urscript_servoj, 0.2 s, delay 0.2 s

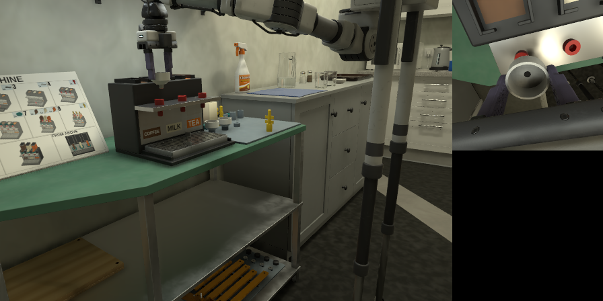R joints -81 103 86 58 81 101 22, 640 505 1055, 0 -2 -100, 1 -100 2, 55. Torso joints 648. Base. Camera -147 1172 1103, 61 -74 -27, -78 -63 -3
servoj([-1.4193, 1.7912, 1.4994, 1.0062, 1.4070, 1.7573, 0.3796])
rq_move(128)
set_torso([0.648])
set_base([0.000, 0.000, 0.0000])

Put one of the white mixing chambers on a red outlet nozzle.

servoj([-1.3965, 1.7898, 1.5094, 0.9469, 1.4211, 1.7532, 0.4201])
rq_move(151)
